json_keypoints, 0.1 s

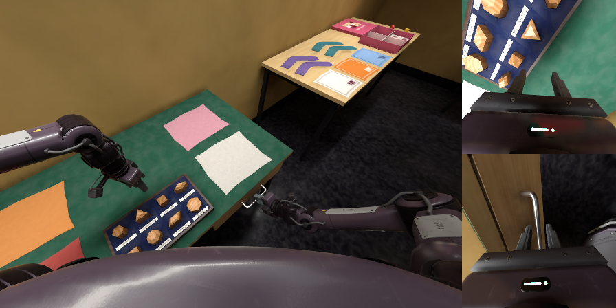R 416 -135 710, 53 48 -70, -52 -47 -72, 29. L 380 349 943, 0 0 -100, 30 95 0, 53. Base. Head 0 54. Camera 128 1 1507, 58 0 -82, 0 -100 0
{"right": {"points": [352.4, -193.0, 794.0, 428.7, -123.7, 727.9, 403.4, -146.5, 692.8]}, "left": {"points": [380.2, 349.0, 1062.5, 390.5, 383.9, 942.5, 368.8, 314.6, 942.5]}, "base": [0.0, 0.0, 0.000], "head": [0.001, 0.951]}

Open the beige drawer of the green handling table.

{"right": {"points": [355.7, -189.6, 789.4, 431.6, -120.7, 722.6, 407.1, -142.9, 688.7]}, "left": {"points": [379.9, 348.9, 1062.7, 390.2, 383.7, 942.7, 368.5, 314.4, 942.7]}, "base": [-0.1, 0.0, 0.000], "head": [-0.001, 0.950]}
